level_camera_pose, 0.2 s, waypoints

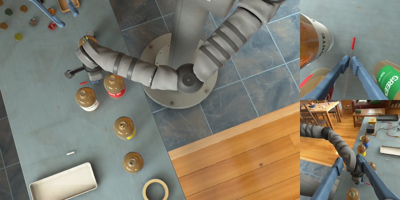R -251 826 455, 59 50 -63, -73 0 -69, 36. L -237 1211 388, -13 99 -3, -31 -1 95, 3. Camera 1238, -1 97 24, 100 1 0
R437707364559550437427500431036 L441803347487599497469499595003

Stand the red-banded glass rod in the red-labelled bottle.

R437707364560549437428500431036 L439782348457590499470487594003
